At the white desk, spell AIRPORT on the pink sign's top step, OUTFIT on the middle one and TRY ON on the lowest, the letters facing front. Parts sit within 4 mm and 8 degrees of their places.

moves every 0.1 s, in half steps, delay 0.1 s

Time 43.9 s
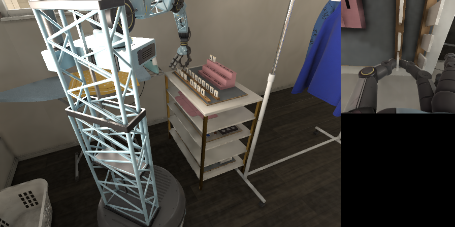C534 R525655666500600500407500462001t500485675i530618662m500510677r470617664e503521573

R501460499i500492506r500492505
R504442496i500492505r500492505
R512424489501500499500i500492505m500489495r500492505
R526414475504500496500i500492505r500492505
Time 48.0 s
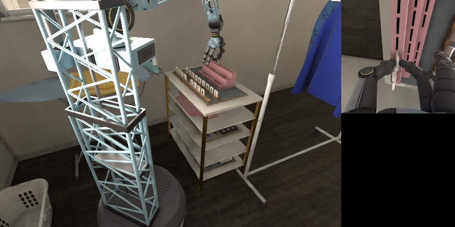C534 R587630634514598510409517463005t500483676i530599675m500512678r470598675e533492545

R500500500t500499499
Rt500500499
R499496501
R497488500
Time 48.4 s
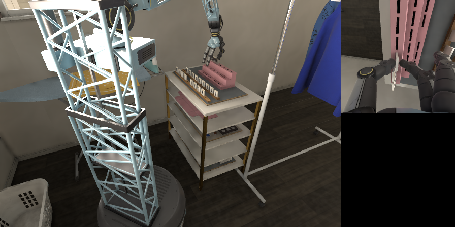C534 R587630634514598510409517463008t500482675i530599675m500513678r470598675e533492545

R494476497
R493464496
R482462484t500497500i500506497m500505500r500506497
R464476468499500501500i500514491r500514491
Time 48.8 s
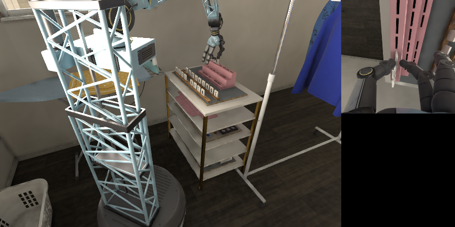C534 R586626633514598510409517463008t500482675i530599675m500513678r470598675e532488545

R445498450497500506500t500498501i500514491r500515491
R430518437494502508500i500512491r500514491
R423536427493502513500i500513490r500513490
R420546424491500514500i500511491r500507494
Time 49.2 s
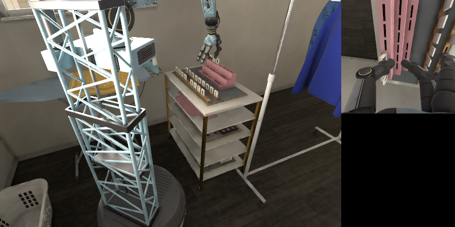C534 R576625624512599509408514463015t500479676i530613666m500518678r470614666e530478541

R423554427491500514500r500505496
R426558430490500512500r500505496
R433566437491500511500i500502498
R442572447i500501499r500505496
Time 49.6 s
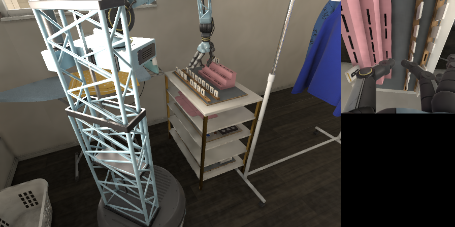C534 R561635609504600503407504463015t500480676i530623658m500518678r470620662e531476540

R460566461498500504500
R477550478
R492528491r500503497
R499512499
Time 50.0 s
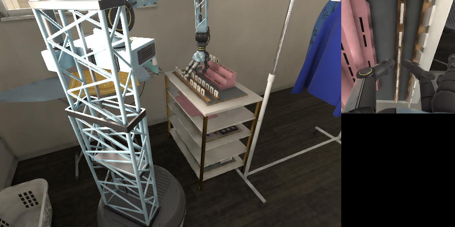C534 R552648601500600501407500463015t500480676i530624657m500518678r470622659e532481542

hold
R500500500
hold
R500502500
R500510500
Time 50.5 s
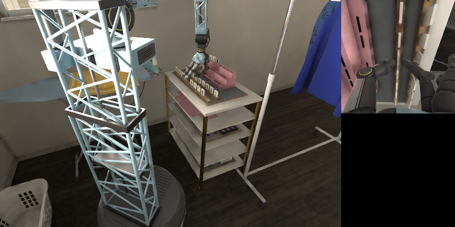C534 R552649600500600501407500462015t500480676i530624657m500518678r470622659e532482542

R499520499t500502500m500498500r500502498
R500526500t500505500m500495500
R500524500t500505500
R500518500t500505500m500495500r500503497
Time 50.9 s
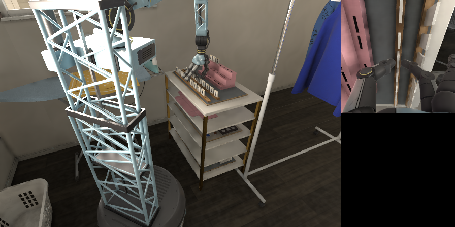C534 R552653600500600500407500462012t500481676i530624657m500517678r470621660e532485543

R499512499t500505500m500495500
Rt500505500m500495500
Rt500501499m500498499
Rt500503498i500498502m500494497r500503498
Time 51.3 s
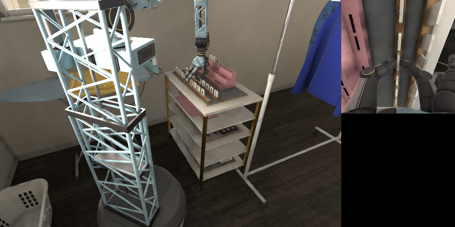C534 R552655600500600500407500462003t500486676i530624657m500512679r470621661e533487544

Rt500506497i500494505m500490495r500499501
Rt500507497i500493506m500488495r500494505
R500494500i500492506r500492506
R500486500499500501500t500507497i500492506r500491507
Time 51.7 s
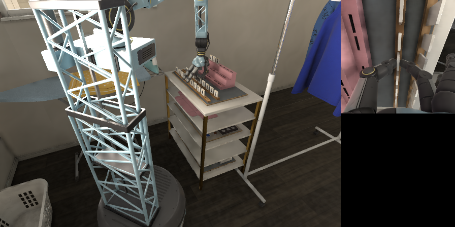C534 R552655600500600500407500462001t500486675i530620661m500511678r470620661e533487544

R500472500i500492506r500493505
R500458500i500492505r500492505
R511446506501500499500i500492505e489460491
R531440518504500496500i500492505r500494504e492462488
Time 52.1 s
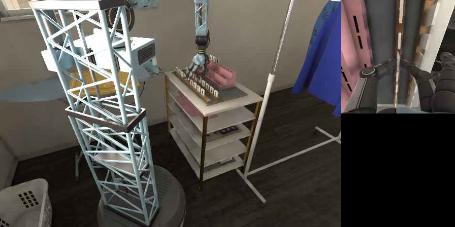C534 R552652600500600500407500462001t500487675i530612667m500511678r470611668e532483542

R554438531509500492500i500492505r500493504
R571438537513498488500i500492505
R579442541515498483500i500493504r500497501
R582446543518498481500r500498501
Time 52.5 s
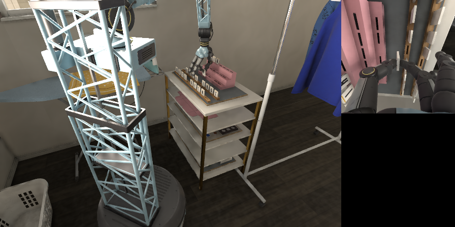C534 R561638606505600505408506462001t500487675i530601673m500511678r470602674e531476539

R583452548520498481500r500497501
R588458546519498482500
R586464545516498485500
R577476543513498488500i500499500r500496501
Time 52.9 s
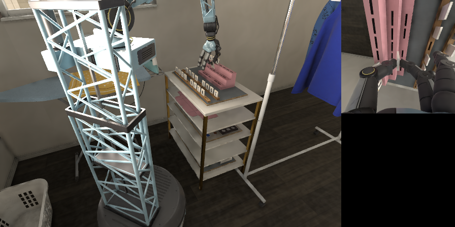C534 R578628615516597518410522463001t500487675i530597676m500511678r470598675e531473537

R558492533509500492500
R536508521
R518512510i500498500
hold
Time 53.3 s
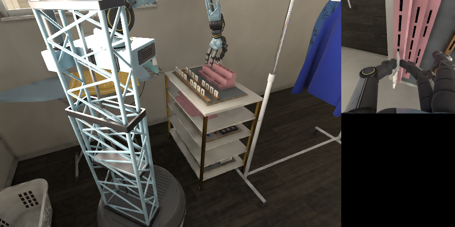C534 R590625622521595523411529464001t500487675i530596676m500511678r470594676e534478536

hold
hold
hold
hold
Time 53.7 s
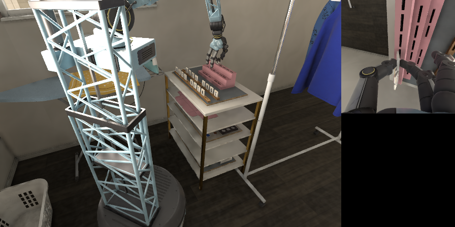C534 R591627623522595524412530464001t500487675i530594676m500511678r470594676e535479537

hold
R496504498
R494508497500500497500
R493510496
R495508494
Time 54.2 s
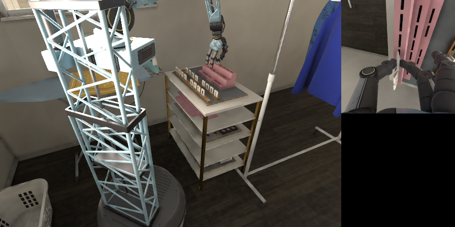C534 R591627623522595524412530464001t500487675i530594676m500511678r470594676e534479537

R500506492498500504500
R506506492494500508500
R513508502484502512500
R512508516474506513500t500505498m500491496
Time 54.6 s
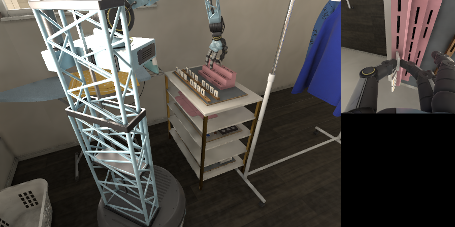C534 R590629621521595522411528463001t500487675i530594676m500511678r470594676e535480537

R504508516478504509500t500502500m500497499
R497506506490502504500t500499500m500501500
hold
R500502494t500499500m500501500
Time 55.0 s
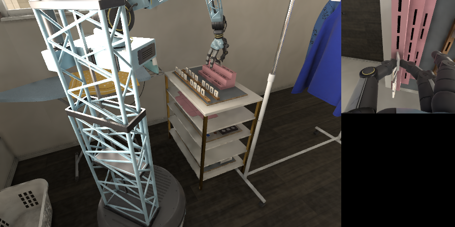C534 R591630624515598510409517463002t500486676i530594676m500512678r470594676e537488539

R500502500m500501500
Rt500499499i500504498m500503500r500504498
hold
Rt500499499m500502500
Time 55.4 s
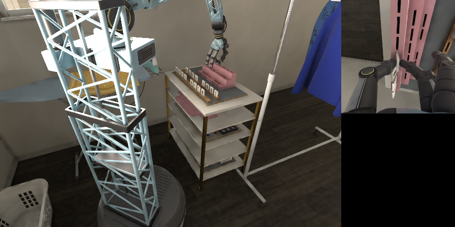C534 R591630623515598510409518463006t500484676i530594676m500513678r470595676e537488539

hold
R497496500
R496488498
R494476497t500501500
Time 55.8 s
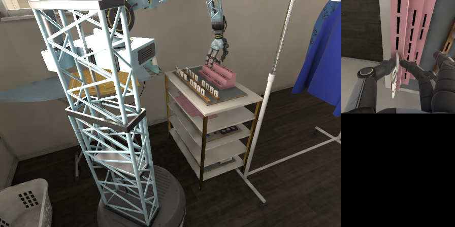C534 R591630623515598510409518463009t500483675i530597674m500515678r470598674e536488539

R493464496
R479464492t500497500i500508496m500503500r500508496
R458476490499500501500i500513493r500513493
R430498487497500506500i500520488m500503500r500520488
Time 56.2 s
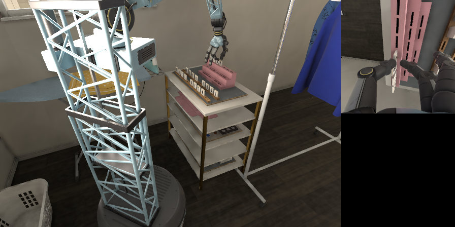C534 R589624622515598510409518463009t500483675i530599674m500515678r470599674e535482538

R409518482494500508500r500517489
R399536480493500513500i500511492r500513490
R396546483491500514500i500508494r500508494
R400554484490500515500i500506495
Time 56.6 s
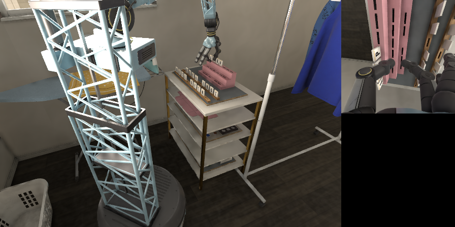C534 R575626619512599508408514463015t500480675i530617663m500518678r470618662e531476540

R404560483491500514500t500500501
R413566483491500511500i500502498
R427570486496500507500
R448564491
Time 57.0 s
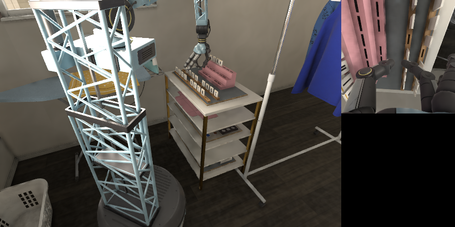C534 R553639615502600501407502462015t500479676i530624657m500518678r470624657e529480544

R472550493500500503500r500500499
R490526498
R499510499r500501499
R499502501500500500500
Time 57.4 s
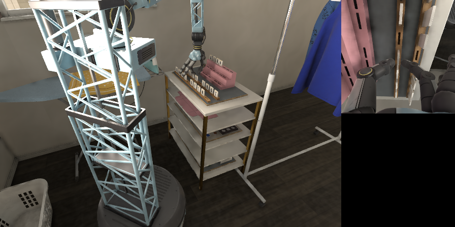C534 R546649613500600500407500462015t500480676i530624657m500518678r470623658e528486548

R500500500
hold
hold
R500510500
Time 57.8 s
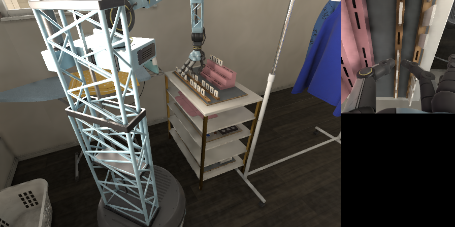C534 R546649613500600500407500462015t500480676i530625657m500518678r470625657e528487548

R500522500t500502500m500499500
R500528500t500506500m500496500
R500526500
R499518499t500506500m500495500
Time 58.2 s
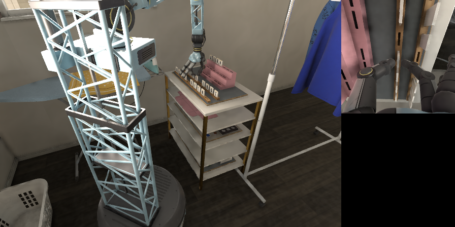C534 R546653614500600500407500462013t500481676i530625657m500517678r470625657e528489549

R500512500t500506500m500495500
Rt500506500m500495500
Rt500501499m500499499
Rt500503498i500497502m500494497r500497503
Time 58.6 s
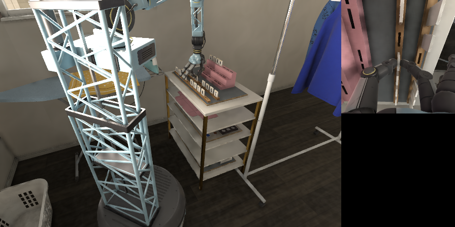C534 R546656614500600500407500462003t500487676i530625657m500513678r470625657e528492550

Rt500506497i500493506m500489495r500493506
Rt500507497i500493506m500488495r500493506
R500494500t500507497i500492506r500492506
R500484500i500492506r500492506
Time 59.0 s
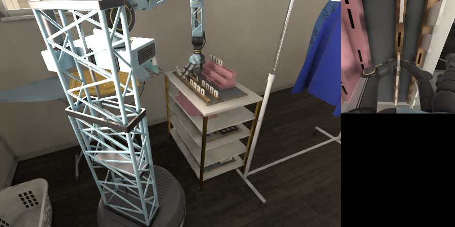C534 R546656614500600500407500462002t500487676i530621660m500512678r470621660e528492550

R500470500t500507497i500492506r500492506
R499458499i500492505r500492505
R513446496501500499500i500492505r500492505e493456487
R537438493504500496500i500492505r500492505
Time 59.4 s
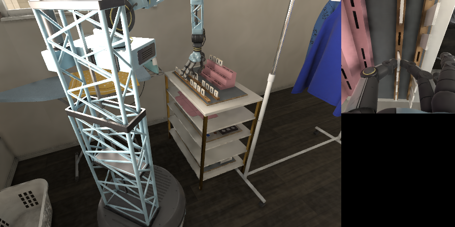C534 R546651614500600500407500462001t500488676i530610668m500512678r470611668e528487548

R564432489507500493500i500492505r500492505
R583434483512500489500i500492504r500492504
R595438484516498485500i500493503r500495502
R599444486519498482500
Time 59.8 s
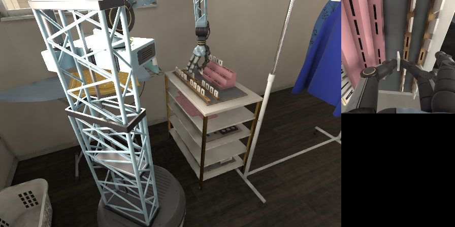C534 R557638612505600505408506462001t500488676i530601674m500512678r470601674e529477542

R601450487518498481500i500497502r500496502
R605458489518498481500
R603470496516498485500
R599484503513498488500
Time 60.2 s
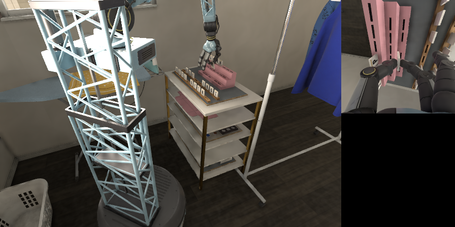C534 R575628610515598516410520462001t500488676i530596676m500512678r470597675e532470534

R582498508509500492500
R551508513
R525510512
R508506506
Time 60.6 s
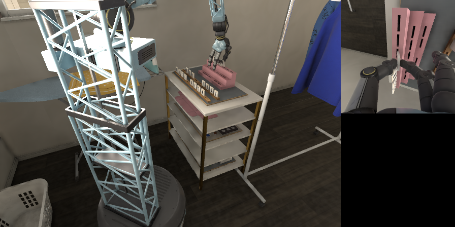C534 R594626611522595524412529464001t500488676i530595677m500512678r470595677e538474529

hold
hold
hold
hold
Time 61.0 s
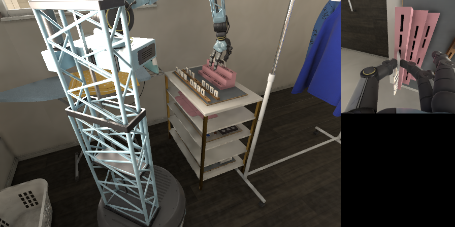C534 R596627612522595524412530464001t500488676i530595677m500512678r470595677e539476530

hold
R497504500
R496508498
R493510496
R495508494
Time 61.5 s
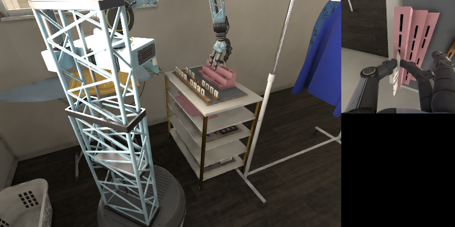C534 R595628612522595524412530464001t500488676i530595677m500512678r470595677e538476530

R500504492499500501500
R506504492494500505500
R513506502484502512500
R512510516474506513500t500505498m500491497
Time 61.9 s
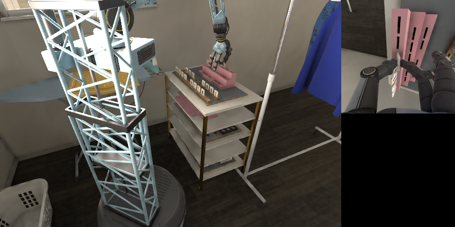C534 R595629611521595522411528463001t500488676i530595677m500512678r470595677e539477529

R505508517478504509500t500502499m500497499
R496504507490502504500t500499500m500501500
R496500496
Rt500499500m500501500
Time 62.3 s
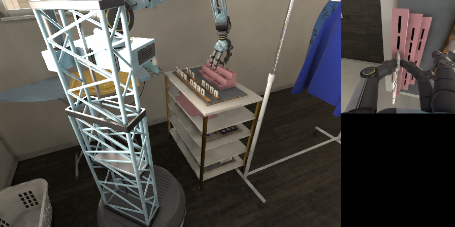C534 R596630613515598510409518463002t500487676i530595677m500512678r470595677e541485532

Rm500501500
Rt500499500m500502500
Rm500501500
Rt500499499
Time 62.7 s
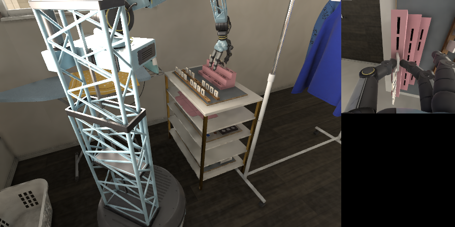C534 R596630612515598510409518463006t500485676i530595677m500514678r470595677e541484532

Rt500500499
R499496501
R499488499
R496476498
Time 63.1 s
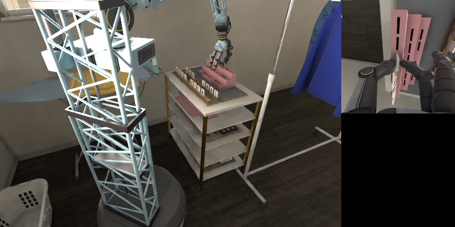C534 R596630612515598510409518463007t500484676i530595677m500514678r470595677e541484532

R493464496
R482464484t500497500i500504498m500503500r500504498
R467480465499500501500t500496500i500516491r500516491
R449502443497500506500i500521487m500503500r500523486
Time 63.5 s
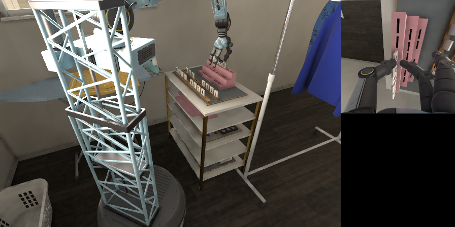C534 R595625612515598510409518463007t500484675i530595677m500514678r470595677e539479531

R436524429494500508500i500520487r500522486
R429540419493500513500i500515489m500501500r500515489
R427548417491500514500i500510492r500508493
R430554417491500514500i500506495r500504496
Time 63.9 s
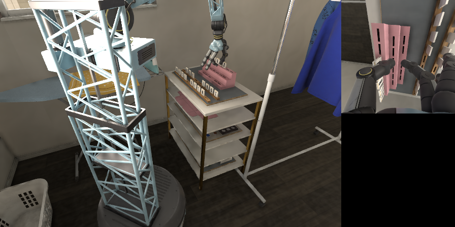C534 R584627600512599508408514462014t500480675i530616664m500517678r470618663e538472527

R432560422491500514500r500505496
R436564426493500513500r500505496
R443564433494500508500i500501499r500505496e505518509
R456556448
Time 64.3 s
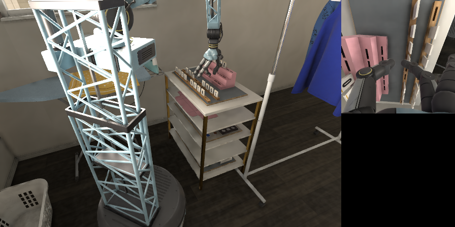C534 R569640582502600502407502462014t500480675i530624657m500518678r470623659e541473524

R471544469
R486528488
R496512496
hold
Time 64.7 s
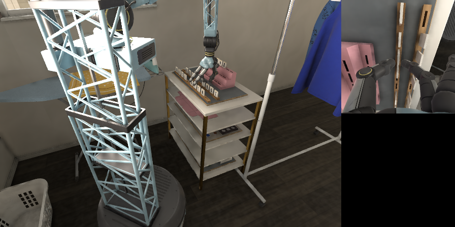C534 R562649574500600500407500462014t500480675i530625657m500518678r470625657e541476527

hold
hold
R501512499
R500522500t500501500m500499500
